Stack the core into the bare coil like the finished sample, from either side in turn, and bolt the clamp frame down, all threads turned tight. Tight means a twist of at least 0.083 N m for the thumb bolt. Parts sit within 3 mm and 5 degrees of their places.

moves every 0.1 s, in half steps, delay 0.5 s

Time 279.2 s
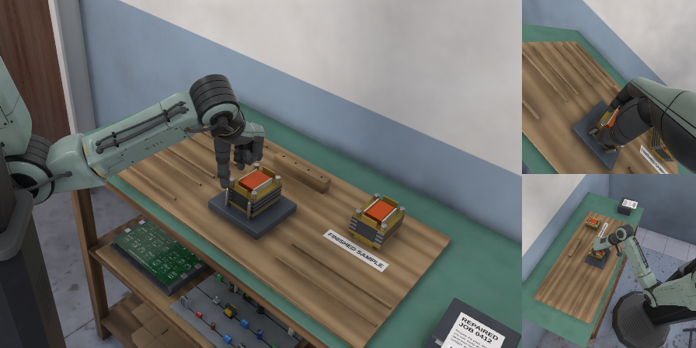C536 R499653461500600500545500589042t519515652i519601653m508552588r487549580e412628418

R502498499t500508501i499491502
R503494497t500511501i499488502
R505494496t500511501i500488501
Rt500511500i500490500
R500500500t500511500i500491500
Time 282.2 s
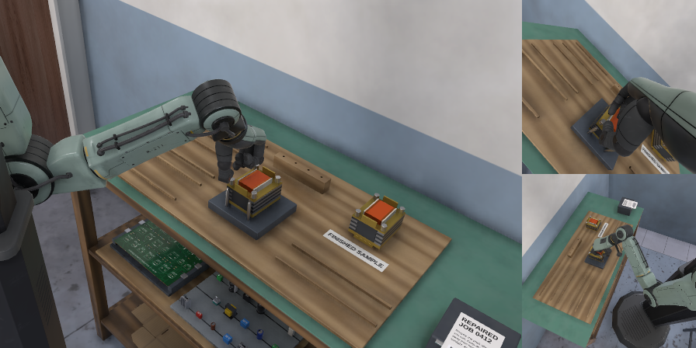C536 R500656461500600500545500589006t522538628i524573630m508552589r487549579e412628418

R485500483
R522500483
R541500512
R546500537
R525498539i498505503
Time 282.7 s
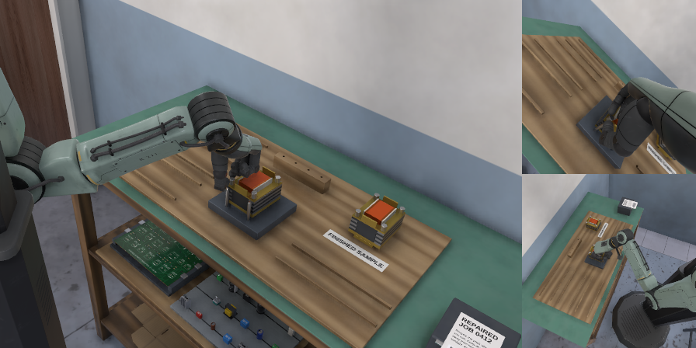C536 R497661460500600500545500589007t522538628i524575631m508552589r487549580e408628417

R482500526t500501500
R463506500t499504498
R465504470t501505498
R495500460t500501500i500499500
R529500469
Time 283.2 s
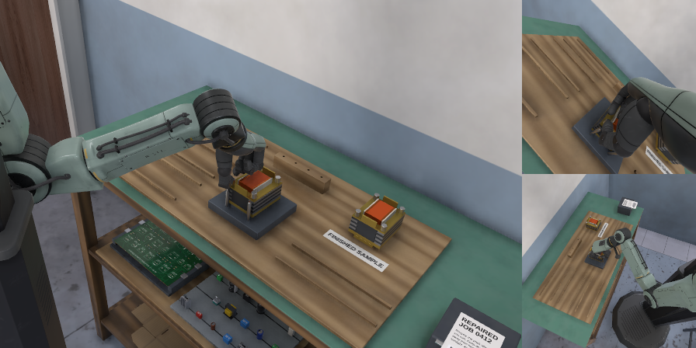C536 R501660463500600499545500590009t524535630i524574630m508552589r487549580e411628418

R541502505
R546500537
R525498539i498504502
R482502526
R464504497t500505498i500501500
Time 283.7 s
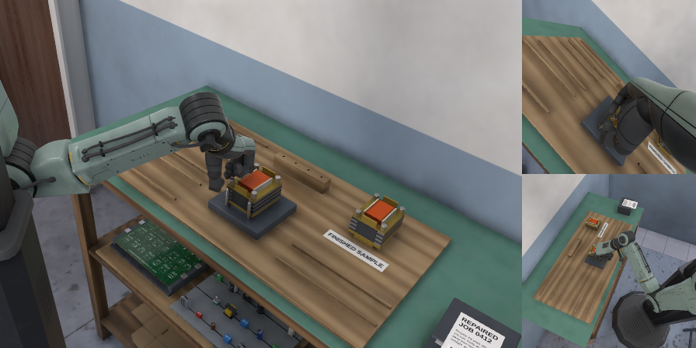C536 R496661459500600501545499590006t522539629i524575631m508552589r487549580e405629417

R464504468t502505498
R495502460t501501499
R529500471
R541500507
R546500537
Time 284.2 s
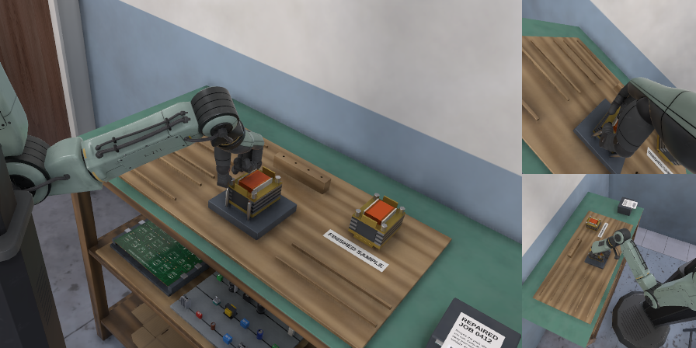C536 R498660464500600500545500589009t521536630i524575631m508552589r487549580e410628418

R525498539
R482500526
R463504500t499505499
R465504470t501505498
R495502460t500501500
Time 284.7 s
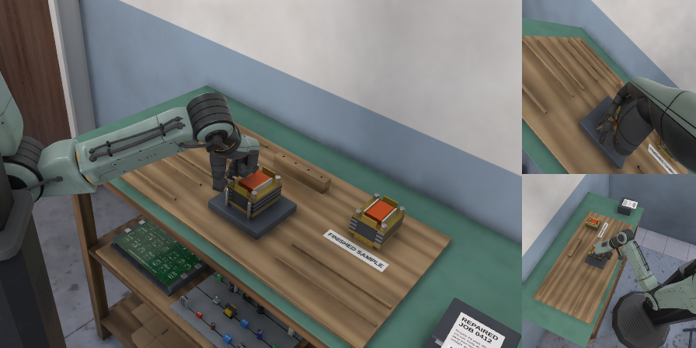C536 R497661460500600500544500590005t522538628i525571629m508552589r487549580e409628417

R529500469
R541500507
R546500537
R525498539
R482500526
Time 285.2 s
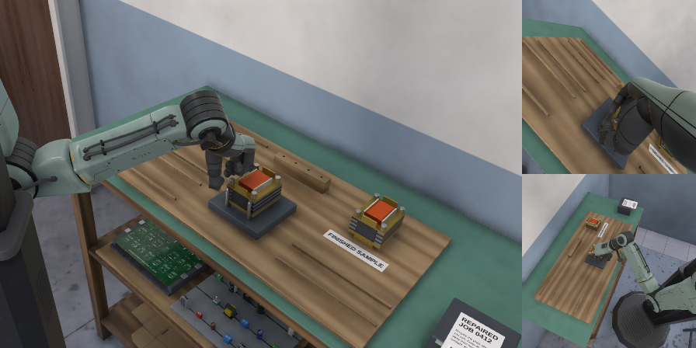C536 R495661460501600500545500589006t522539629i524575631m508552589r487549580e405629417

R462504498t500505498
R464504468t502505498
R495502460
R527500472t500500499
R541500507t500499500
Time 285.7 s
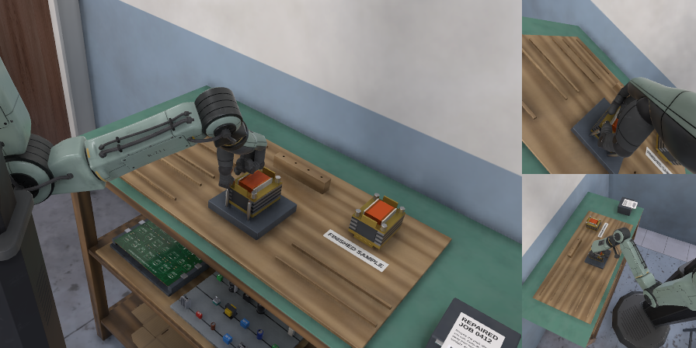C536 R501660463500600500545500589011t521534631i524575631m508552589r487549580e411628418

R546500537
R525498539
R482500526
R465504499t499504498
R465504470t501505498
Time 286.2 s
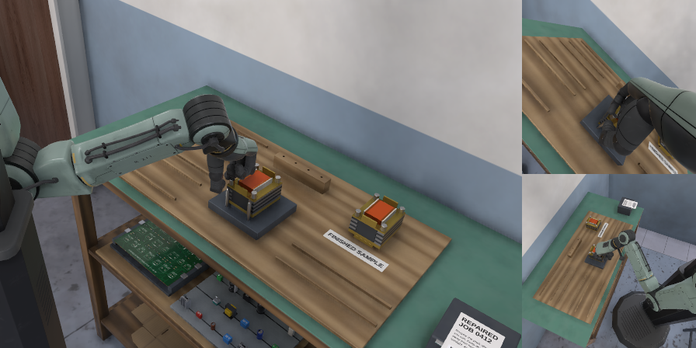C536 R497661459500600501544500590005t522539628i525573629m508552589r487549580e407629417

R493502460t500502500
R527500472
R541500507t500499500
R546500537
R525498539
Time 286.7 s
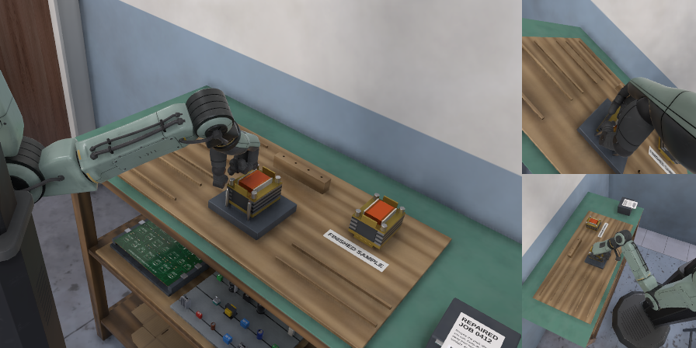C536 R496661462500600500545500589007t522537629i524575631m508552589r487549580e408629417

R482502526t500501500
R463506500
R463504471t502505498
R493500460t501502500
R529500471t500501500
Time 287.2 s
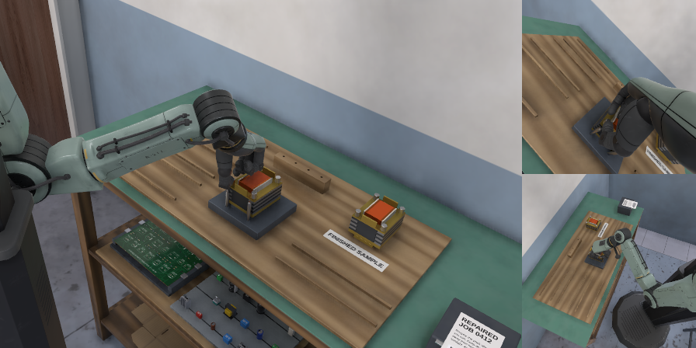C536 R501660463500600499544500590010t523535630i524574631m508552589r487549580e411628418

R541500507t500499500
R544502538
R526498541
R482500526
R465504499t499505498
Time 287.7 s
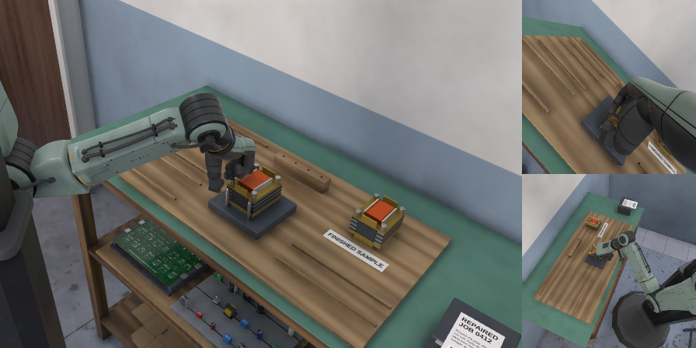C536 R496661459500600501545499590006t523539629i524575630m508552589r487549580e405629416

R464504468
R495502458
R527500472t500499500
R542500509t500499500
R546500539
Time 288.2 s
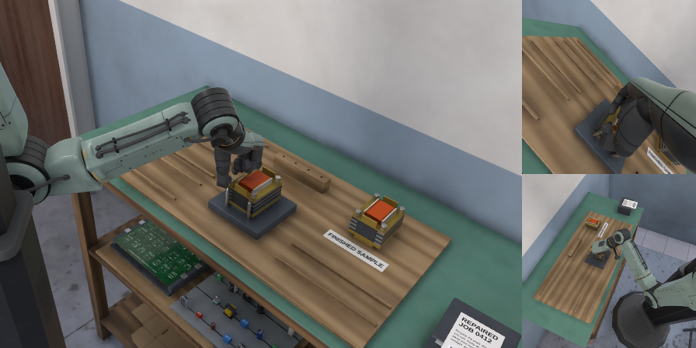C536 R499661464500600500545500589008t522536629i524575631m508552589r487549580e410628418

R525498539
R485500529t500501500
R475504523
Rt502505498
R497502511
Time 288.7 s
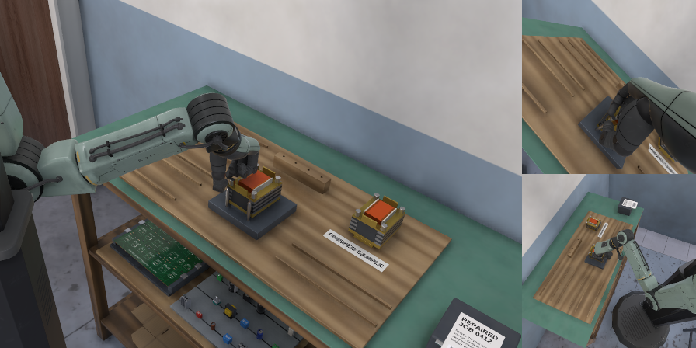C536 R499661461501600500544500590005t522538628i525572629m508552589r487549580e408628417

Rt500501500
R501500496t500499500
R499500496
R492500488
R482500464
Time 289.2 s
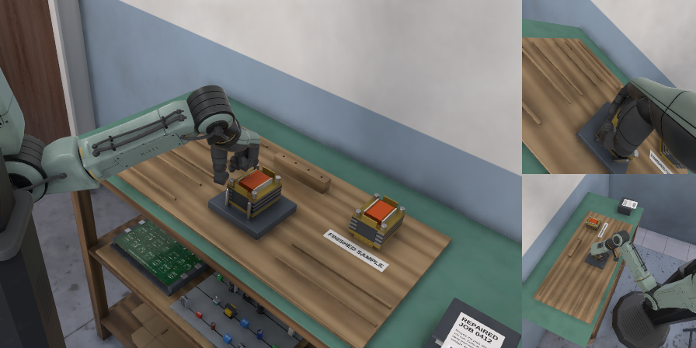C536 R498661467500600500545500589006t522538628i524575631m508552589r487549580e409628418

R486500450
R514500461
R535500490
R547500527
R538500541
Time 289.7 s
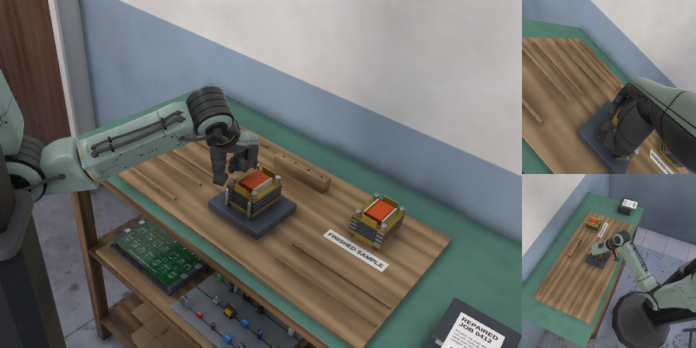C536 R497661464500600500545500589007t522538628i524575631m508552589r487549580e408628418

R505500534
R472502512
R460506484t500505498
R477502463
R513500463t500501500
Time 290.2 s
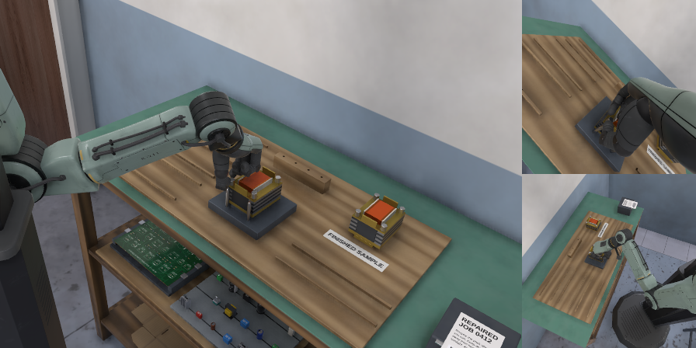C536 R501661463501600500544500590007t522537628i524574630m508552589r487549580e410628417

R538500487
R546500525t500499500
R536500542
R505500534
R472504512
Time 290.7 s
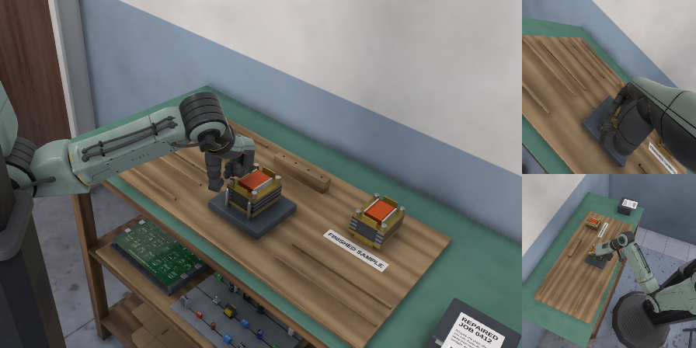C536 R496661459501600500545500589006t522539628i524575631m508552589r487549580e405629417

R460506484t501505498
R477502463
R513498463t501501500
R538500487
R546502525
